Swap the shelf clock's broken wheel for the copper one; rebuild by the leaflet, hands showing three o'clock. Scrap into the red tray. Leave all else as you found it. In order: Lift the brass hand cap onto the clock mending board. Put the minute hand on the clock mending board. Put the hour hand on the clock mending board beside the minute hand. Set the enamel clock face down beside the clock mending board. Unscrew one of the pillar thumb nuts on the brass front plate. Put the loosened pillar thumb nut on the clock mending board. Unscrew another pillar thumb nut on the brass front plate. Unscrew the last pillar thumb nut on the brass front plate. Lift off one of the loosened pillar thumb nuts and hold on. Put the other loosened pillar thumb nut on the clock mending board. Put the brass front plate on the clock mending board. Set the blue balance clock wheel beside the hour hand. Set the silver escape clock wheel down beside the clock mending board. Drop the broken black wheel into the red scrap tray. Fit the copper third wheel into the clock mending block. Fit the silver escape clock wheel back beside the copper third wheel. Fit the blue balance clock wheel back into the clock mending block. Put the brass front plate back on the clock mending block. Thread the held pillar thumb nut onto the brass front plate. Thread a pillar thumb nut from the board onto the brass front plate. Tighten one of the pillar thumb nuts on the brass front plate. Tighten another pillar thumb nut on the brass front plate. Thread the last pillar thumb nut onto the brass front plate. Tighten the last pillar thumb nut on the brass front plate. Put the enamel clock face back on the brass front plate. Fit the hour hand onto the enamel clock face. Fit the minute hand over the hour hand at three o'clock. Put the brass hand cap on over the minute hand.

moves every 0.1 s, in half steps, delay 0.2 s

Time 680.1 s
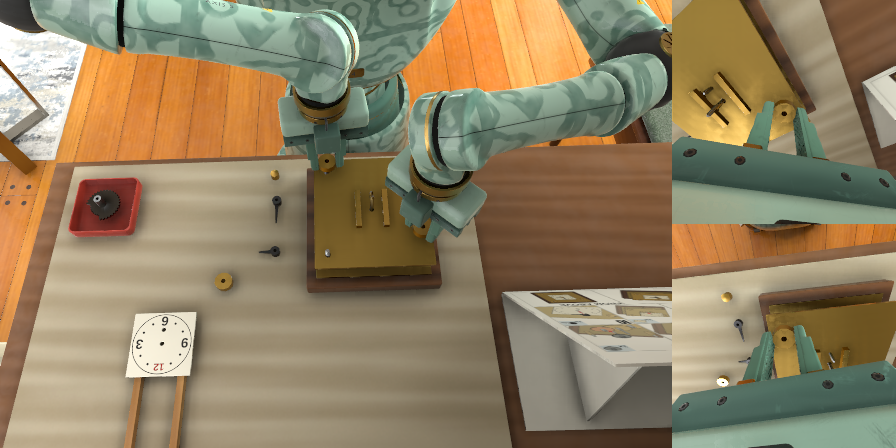C564 R490652344500600499599501514026e422576348 L524652317500600500574500433026e587612349

hold
R501506498
R502504496
R500504496
R498504495
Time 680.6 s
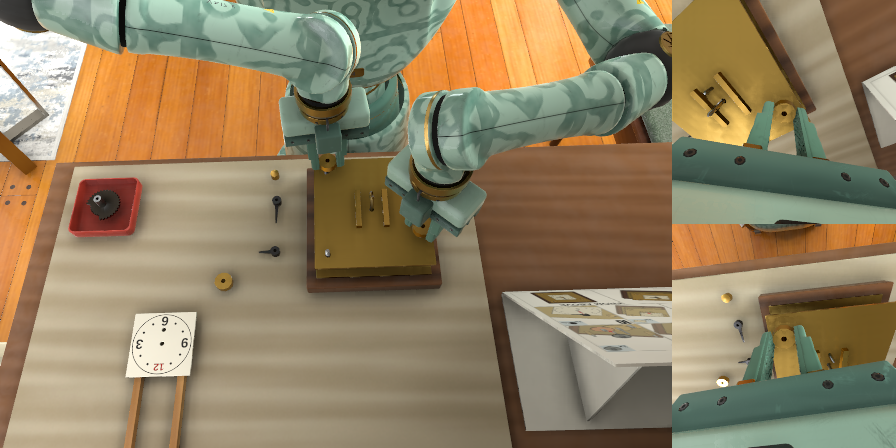C564 R491652344499600499599501514026e422576347 L524652317500600499574500433026e587612349

hold
R494506498
R494504500
R493504501
R495506502
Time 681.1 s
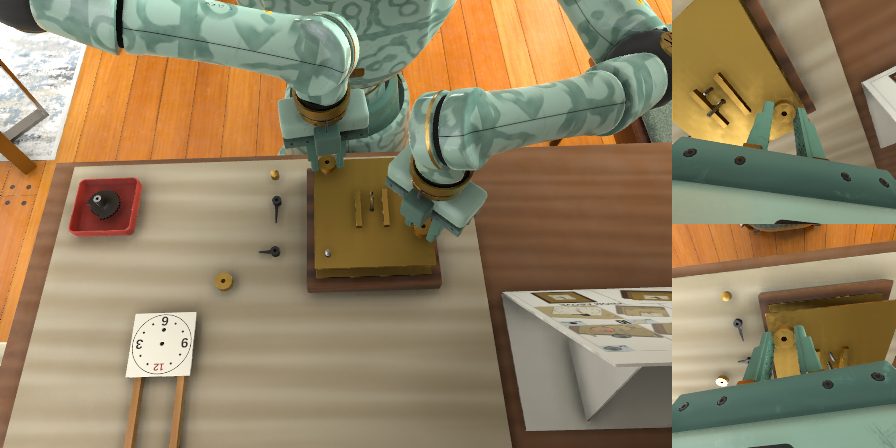C564 R490652344500600499599500514026e421576348 L524652317500600499574500433026e587612349

R496506505
hold
R499500502
R499502502
R500504500
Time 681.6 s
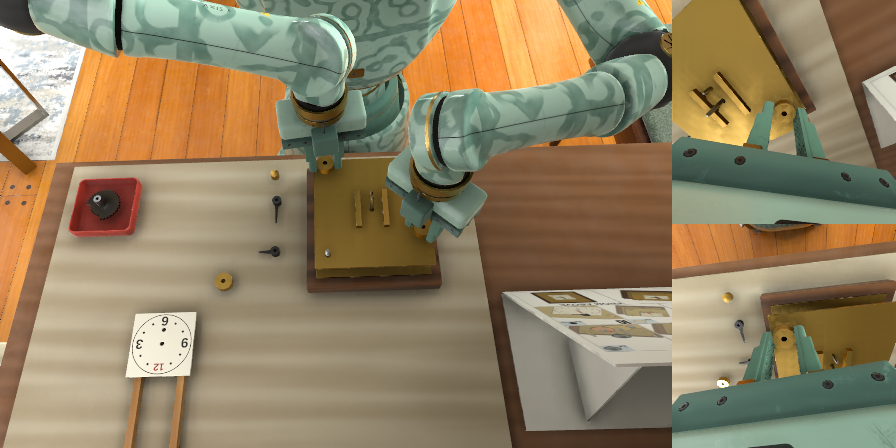C564 R490653344500600499599500514026e421576347 L524652317500600500574500433026e587612349

R500504500
R499504502501500498500
R499504502
R499504502
R499506502
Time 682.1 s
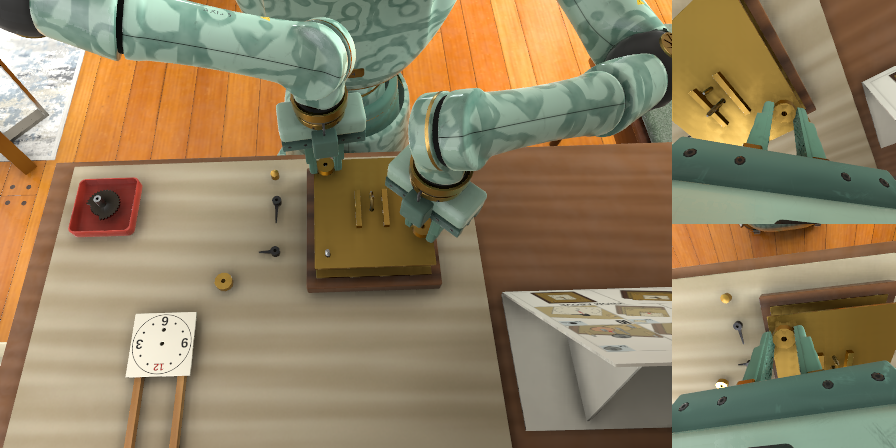C564 R490654344501600500599499514026e421577347 L524652317500600500574500433026e587612349

R499506502
R499508502
hold
hold
R499506502
hold
R499504502
R500498500
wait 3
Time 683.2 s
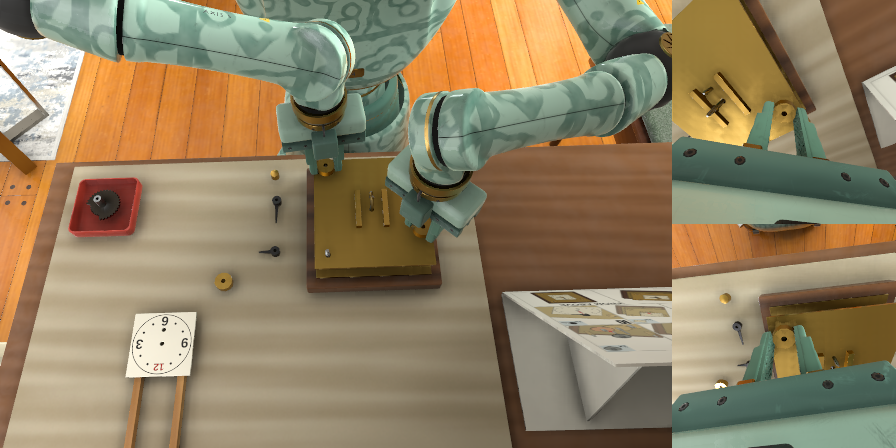C564 R490654344501600500599499514026e421578347 L524652317500600500574500433026e587612349

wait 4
L499504502
L499510502
L499512502
L499512502
L499508502
L499504502
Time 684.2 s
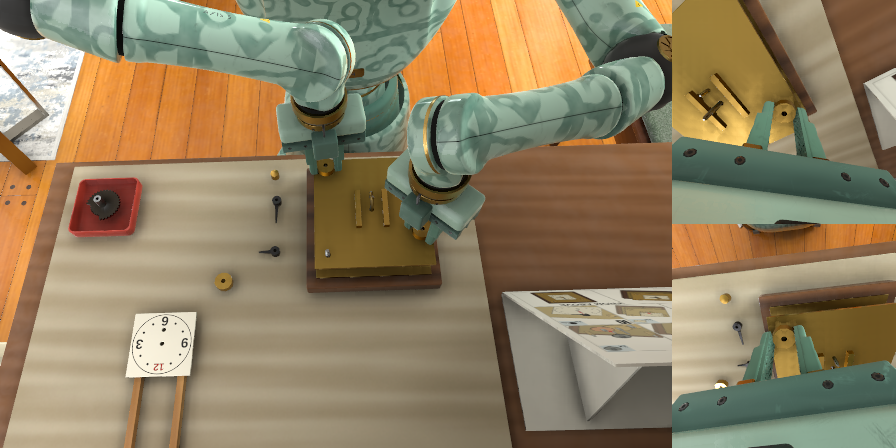C564 R490654344501600500599499514026e421578347 L524654317500600499574500433026e587613349

hold
hold
R500500500499548502500 L499504502500548500500
R500502500499594502500 L499504502500596500500
R500502500499610502500 L499504502501610498500
R500502500499612502500 L499504502501612498500
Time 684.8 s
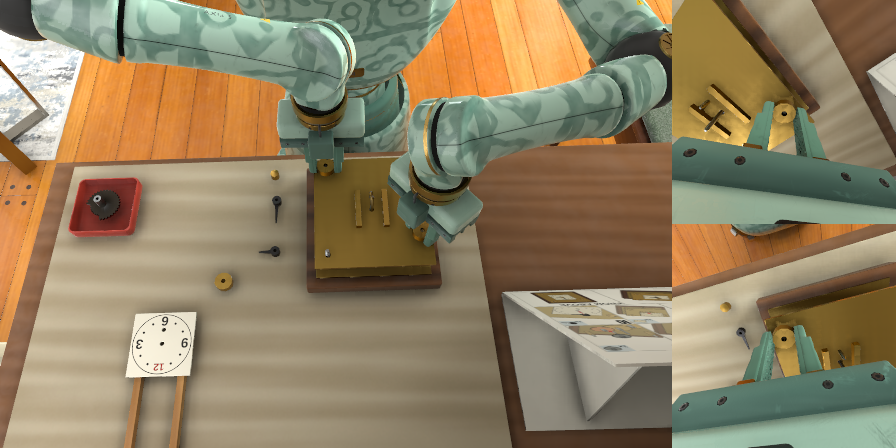C564 R490654344500600499599500489026e421578347 L524654317500600499555500417026e588613349

R500502500500610500500 L499504502501612498500
R500502500500610500500 L499504502501612498500
R500502500500612500500 L499504502501612498500
R500502500500610500500 L499504502500612500500
R500502500500610500500 L500504500500612500500
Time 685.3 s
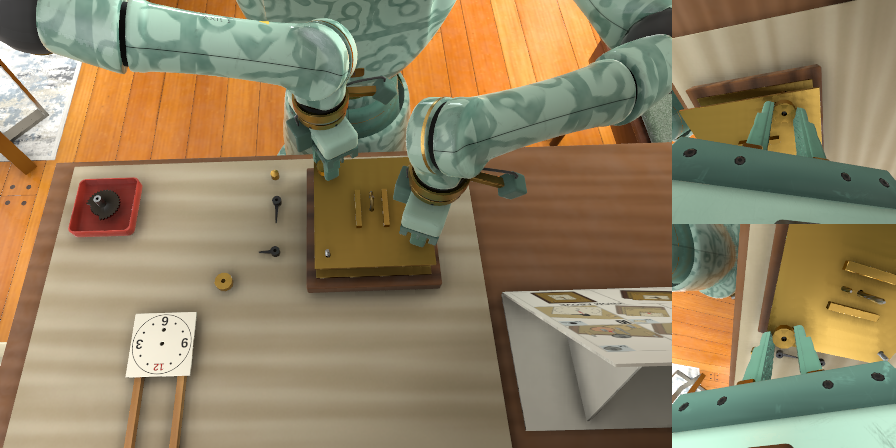C564 R490654344500600499538499407026e420582346 L524654317500600499454499411026e589605349

R500502500500610500500 L500504500501612498500
R500502500500612500500 L500504500501614498500
R500502500499612497500 L498504499501612498500
R500502500498610499500 L498504499500610500500
R500502500500612500500 L497504501500614500500
